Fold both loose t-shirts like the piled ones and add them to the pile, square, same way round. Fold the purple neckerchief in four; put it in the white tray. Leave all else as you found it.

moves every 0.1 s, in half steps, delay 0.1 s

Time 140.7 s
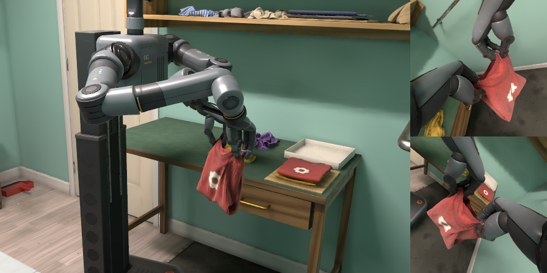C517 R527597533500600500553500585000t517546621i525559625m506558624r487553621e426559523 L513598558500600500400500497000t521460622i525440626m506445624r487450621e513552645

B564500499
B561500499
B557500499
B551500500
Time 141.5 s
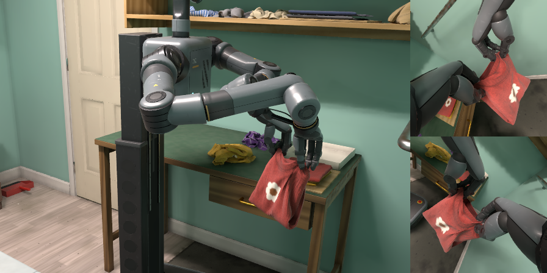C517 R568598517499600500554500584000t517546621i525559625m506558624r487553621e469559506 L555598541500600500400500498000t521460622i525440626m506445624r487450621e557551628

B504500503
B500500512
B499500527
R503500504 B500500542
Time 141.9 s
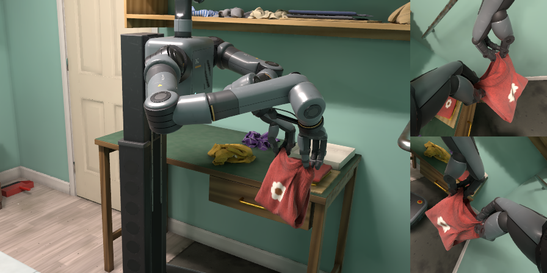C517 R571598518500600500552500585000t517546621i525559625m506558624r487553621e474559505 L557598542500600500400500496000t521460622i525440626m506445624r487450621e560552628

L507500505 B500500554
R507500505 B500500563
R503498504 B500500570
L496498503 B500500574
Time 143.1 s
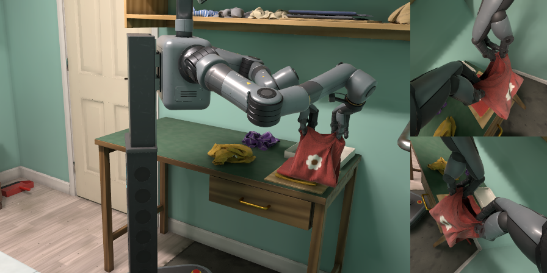C517 R617598591500600499499501600000t517546621i525560625m506558624r487553621e541559527 L592598604500600500417500444001t519460622i525441626m506445624r487450621e549552677

B500500509
R497500495
L497498496
hold
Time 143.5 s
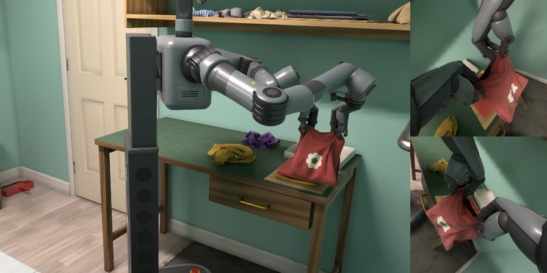C517 R618598594500600500496500600000t517546621i525560625m506558624r487553621e545559530 L593598607500600500419500441001t519460622i525441626m506445624r487450621e547552680

R500500502
L500500502
hold
hold
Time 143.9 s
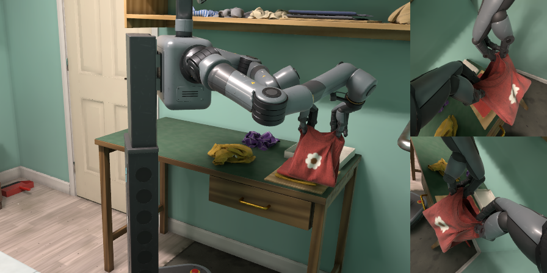C517 R618598594500600500497500600000t517546621i525560625m506558624r487553621e544559530 L593598607500600500419500442001t519460622i525441626m506445624r487450621e547552680

hold
hold
hold
hold
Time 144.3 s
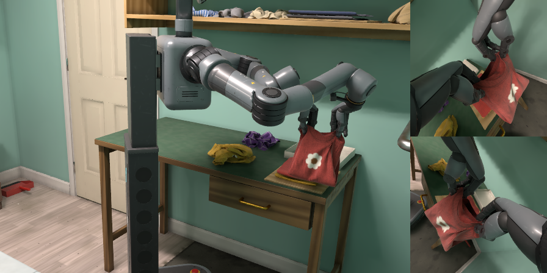C517 R618598594500600500497500600000t517546621i525560625m506558624r487553621e544559530 L593598607500600500419500442001t519460622i525441626m506445624r487450621e547552680

hold
hold
hold
hold
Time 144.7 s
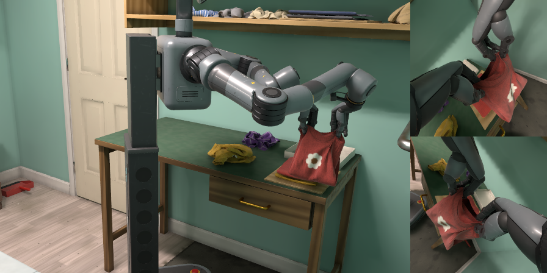C517 R618598594500600500497500600000t517546621i525560625m506558624r487553621e544559530 L593598607500600500419500442001t519460622i525441626m506445624r487450621e547552680

hold
hold
hold
hold
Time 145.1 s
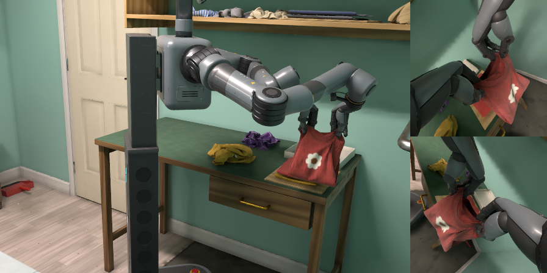C517 R618598594500600500497500600000t517546621i525560625m506558624r487553621e544559530 L593598607500600500419500442001t519460622i525441626m506445624r487450621e547552680

hold
hold
hold
hold
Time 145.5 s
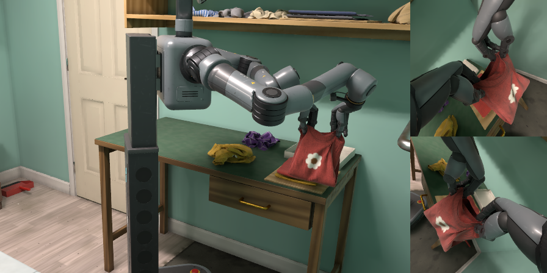C517 R618598594500600500497500600000t517546621i525560625m506558624r487553621e544559530 L593598607500600500419500442001t519460622i525441626m506445624r487450621e547552680

hold
hold
hold
hold
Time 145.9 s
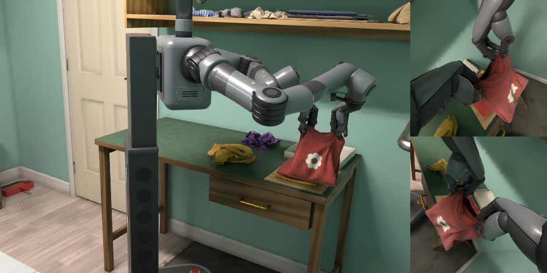C517 R618598594500600500497500600000t517546621i525560625m506558624r487553621e544559530 L593598607500600500419500442001t519460622i525441626m506445624r487450621e547552680

hold
hold
R495500513500502500500 L495500515500502500500e506490519
R489502527500504500500 L492502530500504500500e510478539
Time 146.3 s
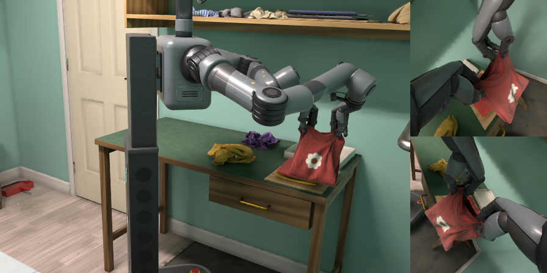C517 R618598594500600500497500600000t517546621i525560625m506558624r487553621e544559530 L593598607500600500419500442001t519460622i525441626m506445624r487450621e547552680

R487504535500504500500 L489502539500504500500e511470545
R487502535500504500500 L487502539500504500500e509470543
R486502533500504500500 L489502535500504500500e506468542
R488504531500504500500 L489502535500504500500e506466538
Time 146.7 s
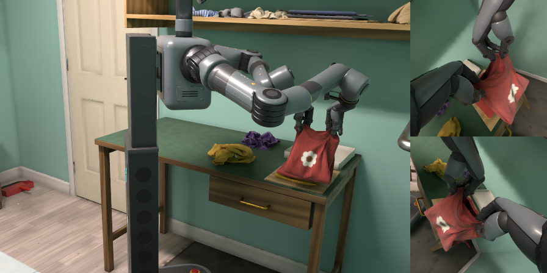C517 R615598601500600500500500600000t517546621i525560625m506558624r487553621e544560530 L591598615500600500417500444001t519460622i525441626m506445624r487450621e549546689

R488504531500504500500 L489502535500504500500e504462538
R486502533502504500500 L489504537500504502500e501466536
R486502533502506500500 L489502537500504502500e498476539
R486504533 L489502537500504500500e497488537
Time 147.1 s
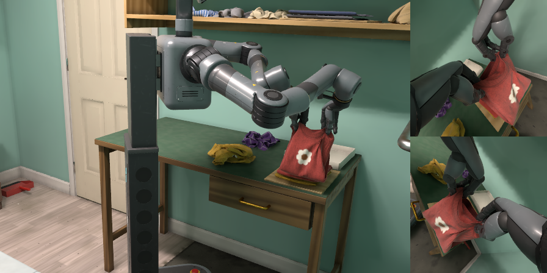C517 R613599608500600500503500600000t517546621i525560625m506558624r487553621e545561531 L588599622500600500415500447001t519460622i525441626m506445624r487450621e550539697

R488504533500504500500 L491502535500504500500
R488504533500504500500 L491504535500504500500
R490504531500504498500 L490506533500504500500
R489510527500504500500 L490510531500504502500
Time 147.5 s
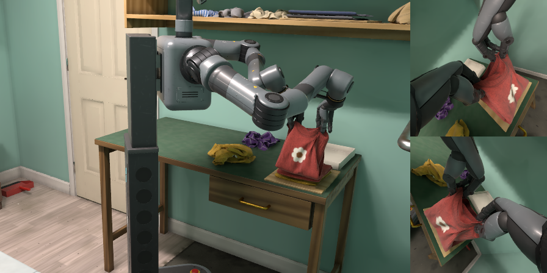C517 R610600615500600500506500600000t517546621i525560625m506558624r487553621e546563532 L586600630500600500414500450001t519460622i525441626m506445624r487450621e549537705

R492514522500504500500 L495516525
R495520517 L498522519502502500500
R498528513 L498526513
R500530508500502500500 L500528510500502500500
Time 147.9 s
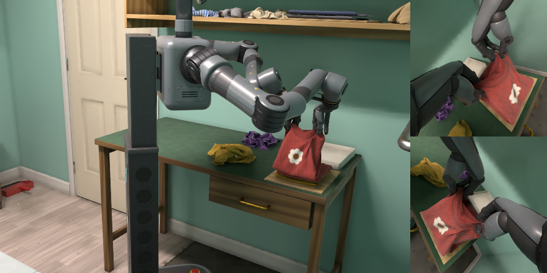C517 R609604620500600500508500600000t517546621i525560625m506558624r487553621e546565534 L585604635500600501413500451001t519460622i525441626m506445624r487450621e548538711

R502530508 L502530512
R502528512 L503528516
R505526517 L505526517e496502511
R510524520 L510524520
